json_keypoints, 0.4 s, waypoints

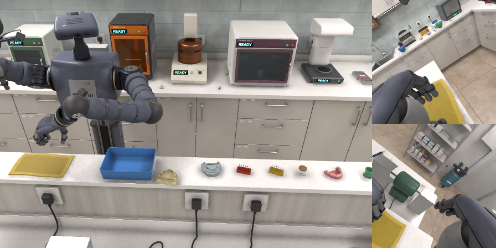R 512 -123 535, 0 0 -100, 100 0 0, 96, tips 15 -12 123, 21 106 124, 4 106 125, -13 107 122, -28 104 102. L 515 29 362, -18 -14 -97, 7 99 -15, 40, tips 15 -19 124, 21 -74 125, 4 -74 125, -12 -75 122, -28 -77 109. Camera 1391 542 1026, -83 -4 -55, -5 100 0
{"right": {"points": [511.8, -123.2, 655.2, 453.7, -123.2, 535.2, 569.7, -123.3, 535.1], "thumb": [14.9, -12.0, 123.1], "index": [21.1, 105.6, 124.2], "middle": [3.9, 106.3, 125.3], "ring": [-12.6, 106.7, 121.6], "little": [-28.2, 104.3, 102.2]}, "left": {"points": [536.1, 46.0, 479.2, 517.1, 59.0, 357.7, 512.9, -0.1, 366.8], "thumb": [15.0, -19.3, 124.3], "index": [21.0, -74.2, 125.3], "middle": [4.1, -74.3, 124.9], "ring": [-12.5, -75.3, 121.7], "little": [-27.5, -76.8, 109.1]}}

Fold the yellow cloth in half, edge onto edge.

{"right": {"points": [511.3, -123.1, 655.1, 453.2, -123.0, 535.1, 569.2, -123.1, 535.0]}, "left": {"points": [542.4, -118.7, 443.0, 543.3, -88.8, 322.9, 542.0, -148.9, 323.0], "thumb": [15.5, -18.8, 124.7], "index": [21.0, -74.4, 125.3], "middle": [4.1, -74.2, 125.0], "ring": [-12.5, -75.1, 121.7], "little": [-27.5, -77.3, 109.3]}}
